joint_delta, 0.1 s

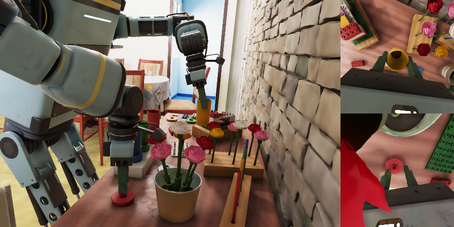R joints 102 58 -120 125 -116 64 -124, 336 -267 55, 0 -1 -100, 32 -95 1, 36. L joints 115 25 -107 106 76 -75 89, 491 91 194, 27 4 -96, 9 -100 -1, 51. Torso joints 468. Base. Camera 549 -764 381, -20 94 -26, 98 22 4

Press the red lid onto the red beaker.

R499500500500500500500500 L522501511595509466583495
